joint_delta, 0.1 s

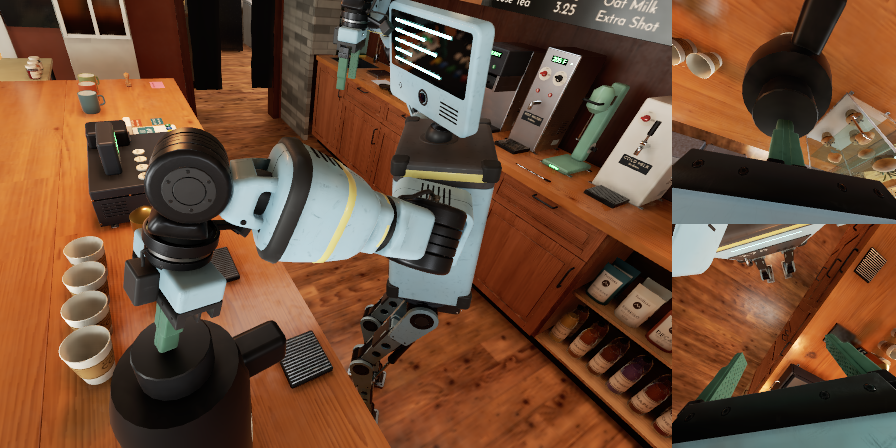R joints 158 4 -90 64 -37 115 -108, 299 1 1472, 0 0 -100, 0 100 0, 110. L joints 10 123 2 54 -70 96 -153, 308 743 1347, 14 23 -96, -86 51 0, 0. Torso joints 505. Camera 97 934 1719, 14 -78 -60, -96 -27 12

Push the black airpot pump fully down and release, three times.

R500499500499500500500500 L546468468560477477532500
